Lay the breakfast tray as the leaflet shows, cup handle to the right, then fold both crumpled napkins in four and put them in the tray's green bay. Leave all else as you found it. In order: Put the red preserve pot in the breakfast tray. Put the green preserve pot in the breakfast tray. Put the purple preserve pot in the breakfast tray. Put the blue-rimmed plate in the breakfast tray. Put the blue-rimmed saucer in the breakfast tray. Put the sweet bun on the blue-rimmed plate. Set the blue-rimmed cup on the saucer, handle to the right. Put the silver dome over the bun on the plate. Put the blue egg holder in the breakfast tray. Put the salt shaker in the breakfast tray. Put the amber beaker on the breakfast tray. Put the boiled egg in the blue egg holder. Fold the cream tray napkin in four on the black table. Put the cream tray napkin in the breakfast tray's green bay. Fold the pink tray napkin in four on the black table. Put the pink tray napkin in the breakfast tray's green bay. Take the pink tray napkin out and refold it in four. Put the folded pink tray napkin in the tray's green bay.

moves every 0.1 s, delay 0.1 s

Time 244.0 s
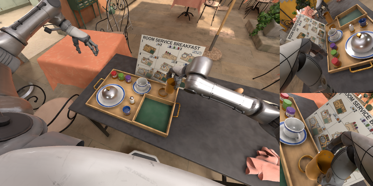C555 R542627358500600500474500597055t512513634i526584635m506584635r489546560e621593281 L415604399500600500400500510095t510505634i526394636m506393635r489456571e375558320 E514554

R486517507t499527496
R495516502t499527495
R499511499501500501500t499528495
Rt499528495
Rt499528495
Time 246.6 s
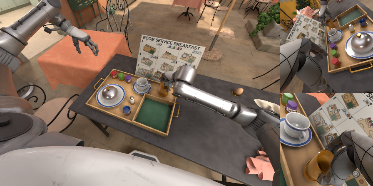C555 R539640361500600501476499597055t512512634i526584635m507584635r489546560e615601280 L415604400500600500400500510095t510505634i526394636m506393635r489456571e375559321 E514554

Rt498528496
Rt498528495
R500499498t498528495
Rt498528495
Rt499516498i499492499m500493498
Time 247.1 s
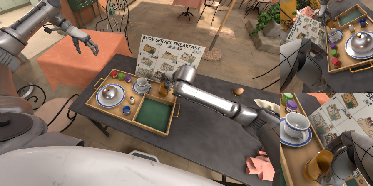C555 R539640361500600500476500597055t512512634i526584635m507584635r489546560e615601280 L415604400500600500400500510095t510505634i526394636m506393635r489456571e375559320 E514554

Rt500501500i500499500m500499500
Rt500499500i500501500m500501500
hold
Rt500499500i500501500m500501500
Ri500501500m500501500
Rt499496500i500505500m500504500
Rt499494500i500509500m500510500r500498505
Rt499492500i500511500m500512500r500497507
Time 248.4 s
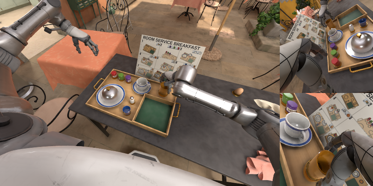C555 R539640360500600500476500597083t510501634i526600636m507601636r489543571e615601280 L415604400500600500400500510095t510505634i526394636m506393635r489456571e375558320 E514554

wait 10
R502499498
hold
hold
hold
R501493499
R501485499
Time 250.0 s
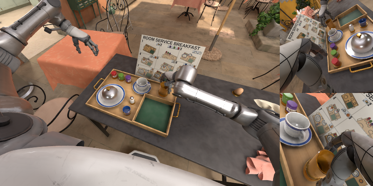C555 R540639360500600500476500597083t510501634i526600636m507601636r489543571e615601280 L415604400500600500400500510095t510505634i526394636m506393635r489456571e375559320 E514554

R500474499
R502467499
R512464498500502499500
R524466496499505500500
R538476494499509500500
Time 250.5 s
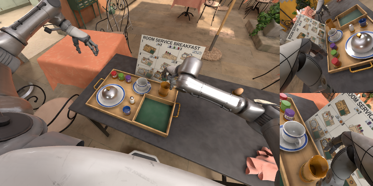C555 R543626360500600501478499597083t510501634i526600636m507601636r489543571e620593282 L415604399500600500400500510095t510505634i526394636m506393635r489456571e375558320 E514554

R548489493500512500500
R553496493500513500500e525491476
R553497493500513500500
R554497493499513500500
R553497494499512499500
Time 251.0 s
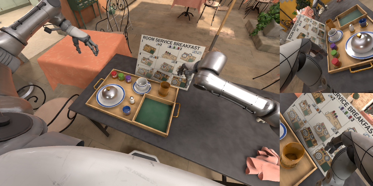C555 R570620357499600500501500600083t510501634i526600636m507601636r489543571e632589269 L415603400500600500400500510095t510505634i526394636m506393635r489456571e375558320 E514554

R554498495500512499500
R554498496500512499500
R554499497500512500500
R554499498500512500500e513488481
R554500500500512500500
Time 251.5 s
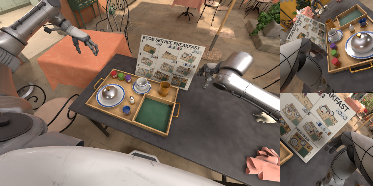C555 R594620356500600500520501598083t510501634i526600636m507601636r489543571e640584257 L415603400500600500400500510095t510505634i526394636m506393635r489456571e375558320 E514554

R553500501500512499500
R552501501500512499500
R553500502500512499500
R553500502500512500500
R553501502501512500500
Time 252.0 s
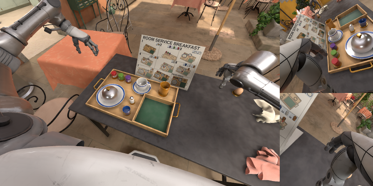C555 R622621357500600499540501592083t510501634i526600636m507601636r489543571e644580250 L415604400500600500400500510095t510505634i526394636m506393635r489456571e375559320 E514554

R553501502501511499500e503494497
R553501503500511499500e502493501
R553500503500512499500
R552501503501512499500
R552502503501512499500
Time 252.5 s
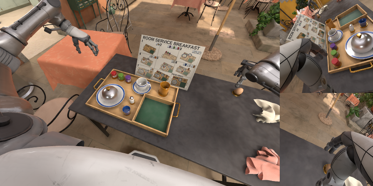C555 R649621359499600499558501581083t510501634i526600636m507601636r489543571e645577249 L415604400500600500400500510095t510505634i526394636m506393635r489456571e375559320 E514554

R550504502501512499500
R544513502500510499500
R535524502500507499500
R520532501
R508534500
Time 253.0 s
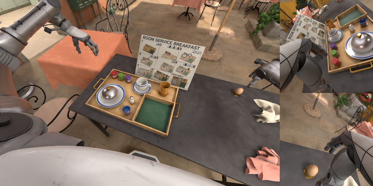C555 R672629360499600499571502571083t510501634i526600636m507601636r489543571e643580253 L415603400500600500400500510095t510505634i526394636m506393635r489456571e375559320 E514554

R501528499e494513504
R498520499e495509504
R499510498
R499503499
hold
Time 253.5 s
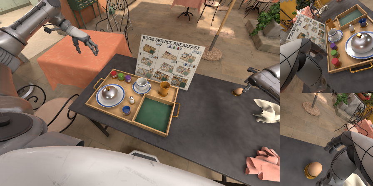C555 R673640360500600499571501570083t510501634i526600636m507601636r489543571e641584253 L415604400500600500400500510095t510505634i526394636m506393635r489456571e375559320 E514554

hold
hold
hold
R499499499
hold
R499499499
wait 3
R499501499500501500500t501503500i500497500m500497500
R499505499t501507500i500494500m500493500
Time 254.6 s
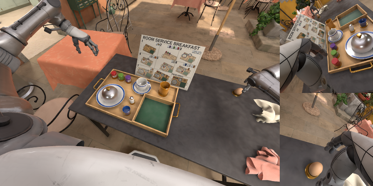C555 R672640360500600499571501570083t511501634i526600636m507601636r489543571e641584254 L415604400500600500400500510095t510505634i526394636m506393635r489456571e375559320 E514554

R499510498t502509500i500496500m500490500
R500514498501500500500t501505500i500496500m500495500
R500515498t501504500i500496500m500496500
R500515498i500496500
R499515498t500503500i500499500m500497499
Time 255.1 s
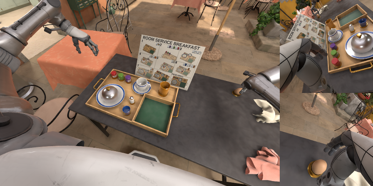C555 R672647360500600500571500570065t512510634i526592636m507591636r489543571e640588254 L415604400500600500400500510095t510505634i526394636m506393635r489456571e375559320 E514554

R499515498t500508500i499498500m500495499r500501497
R499512498t500501500i500499500m500499500r500501500
R500507499t500499500m500501501r500500501
R500503499
hold
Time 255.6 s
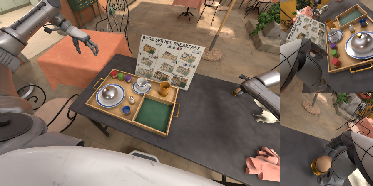C555 R672652360500600500571500570062t512512634i526591636m507590636r489543571e638591254 L415604400500600500400500510095t510505634i526394636m506393635r489456571e375559320 E514554

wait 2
Rt501504500i500497500m500496500
Rt501505500i500495500m500494500
hold
Rt501504500i500495500m500494499
Rt501504500i500495500m500494499
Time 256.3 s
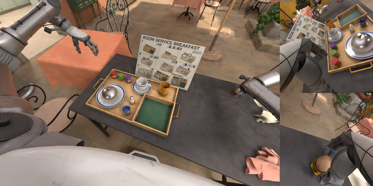C555 R672652360500600500571500570053t513516634i526587636m507585636r489543572e638591254 L415604400500600500400500510095t510505634i526394636m506393635r489456571e375559320 E514554

Ri500495500m500494500
Rt501504500i500495500m500495500
Ri500494500m500495500
Rt501504500i500494500m500495500
Ri500494500m500495500
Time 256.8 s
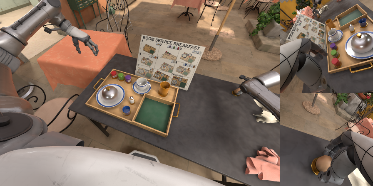C555 R672652360500600500571500570038t514522634i526577636m507575635r489543572e638591254 L415604400500600500400500510095t510505634i526394636m506393635r489456571e375559320 E514554

Rt501504500i500494500m500495500
Rt500499500i500494500m500501500
Rt500502500i500499500m500499500
Rt500507499i499498499m500497499r500500498
Rt501508499r500500497
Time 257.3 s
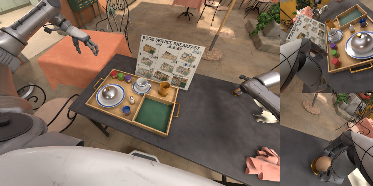C555 R672652360500600500571500570036t514521634i526573636m507574636r489543572e638591254 L415604400500600500400500510095t510505634i526394636m506393635r489456571e375559320 E514554

Rt501506499r500500497
Rt500506499r500500497
Rt500506499i500497499r500500497
Rt500506499r500500497
Rt500506499r500500497
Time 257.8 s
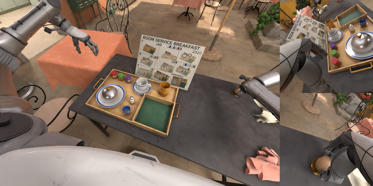C555 R672652360500600500571500570034t514523634i526574635m507573636r489543566e638591254 L415604400500600500400500510095t510505634i526394636m506393635r489456571e375559320 E514554

Rt500506499r500501498
Rt500507499r500501498
Rt500507499m500496499r500501498
Rt500507499r500501498
Rt500507499
Rt500507499r500501499
Rt500508499
Rt500508499
Rt500508499i499496500
Rt500508498m500496498r500501499
Rt500508498i499496499
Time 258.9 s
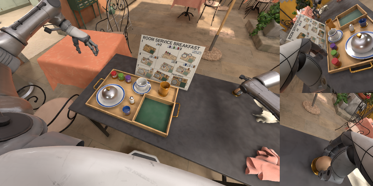C555 R672652360500600500571500570034t514523634i526573636m507573636r489546562e638591254 L415604400500600500400500510095t510505634i526394636m506393635r489456571e375559320 E514554

Rt500508499
Rt500508499
R499497499t500508499r500500499
R499494499t500509498
R500491499t500509498
